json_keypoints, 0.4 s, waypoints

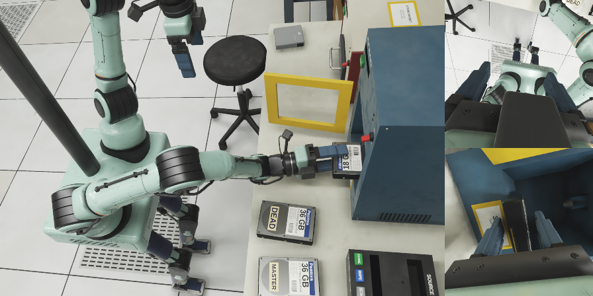R 623 59 98, 98 19 0, 0 0 100, 54. L 276 112 422, 0 0 -100, 0 -100 0, 94. Camera 518 -506 981, -21 54 -82, 98 13 -16
{"right": {"points": [505.1, 36.2, 98.2, 622.8, 58.9, 60.7, 623.0, 59.2, 135.0]}, "left": {"points": [275.6, 112.4, 541.6, 275.6, 55.3, 421.6, 275.5, 169.3, 421.6]}}

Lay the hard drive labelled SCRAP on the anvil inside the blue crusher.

{"right": {"points": [454.0, 37.2, 101.6, 571.7, 59.9, 64.2, 571.8, 60.1, 138.5]}, "left": {"points": [275.4, 112.5, 541.7, 275.5, 55.4, 421.7, 275.3, 169.4, 421.7]}}
